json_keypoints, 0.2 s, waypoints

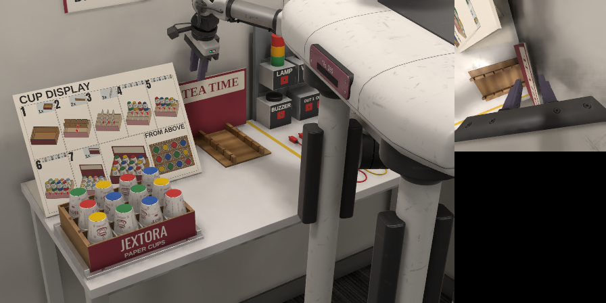R 933 202 215, 30 10 -95, 91 27 31, 34. Base. Camera -751 534 869, 86 -21 -47, -25 -97 -1
{"arm": {"points": [897.0, 190.1, 328.9, 908.4, 194.2, 206.6, 957.1, 208.9, 223.3]}, "base": [0.0, 0.0, 0.000]}

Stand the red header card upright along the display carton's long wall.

{"arm": {"points": [906.5, 188.1, 298.2, 918.0, 192.4, 175.9, 966.6, 207.1, 192.7]}, "base": [0.1, 0.0, 0.000]}
